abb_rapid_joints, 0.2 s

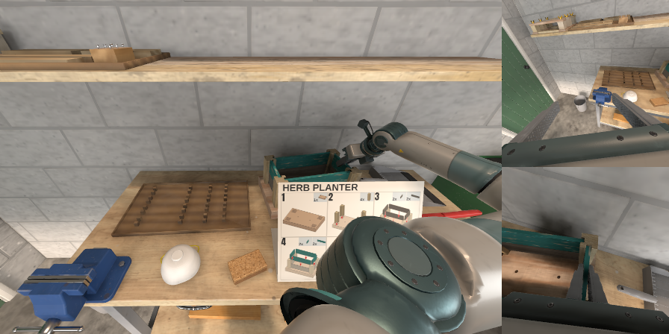R joints 99 129 -96 109 -108 57 22, 264 -835 1033, 49 -38 -79, -61 -79 0, 11. L joints 115 85 -36 140 119 -91 -137, 331 328 1397, 76 -34 -55, -42 -91 -2, 128. Torso joints 747. Base. Head -49 35. Camera 109 -66 1490, 54 -62 -57, -75 -66 0
T_ROB_R: MoveAbsJ [98.9,128.6,-95.6,109.0,-108.2,57.1,22.0], vmax, fine, tool0;
T_ROB_R: g_MoveTo 10.8;
T_ROB_L: MoveAbsJ [115.4,84.8,-35.5,139.8,119.4,-91.3,-136.5], vmax, fine, tool0;
T_ROB_L: g_MoveTo 128.0;
Set_torso [746.9];
Set_base [0.0,0.0,0.0];
Set_head [-48.7,35.0];

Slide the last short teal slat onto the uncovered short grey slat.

T_ROB_R: MoveAbsJ [99.0,128.7,-95.8,109.2,-108.4,57.0,22.2], vmax, fine, tool0;
T_ROB_R: g_MoveTo 49.8;
Set_base [0.0,-0.1,0.0];
Set_head [-48.5,35.0];
